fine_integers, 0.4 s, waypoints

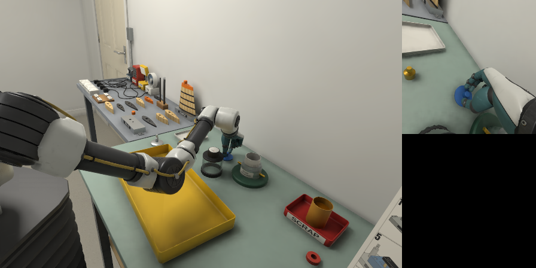R 610 -495 33, 0 0 -100, 98 -22 0, 23, tips 15 28 125, 24 66 125, 6 66 125, -10 40 66, -22 39 60. Base. Camera -242 -536 552, 87 16 -47, 22 -97 8
61013,-49542,3274,-24493,-19671,-16,2289,1501,2800,12468,2380,6581,12514,639,6595,12540,-1015,4022,6607,-2157,3868,5994,0,0,0

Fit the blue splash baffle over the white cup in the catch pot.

61078,-49567,2856,-24502,-19680,-23,656,1507,3742,12468,2380,5869,12512,638,5704,12537,-1006,4027,6654,-2130,3916,5977,-2,9,-1
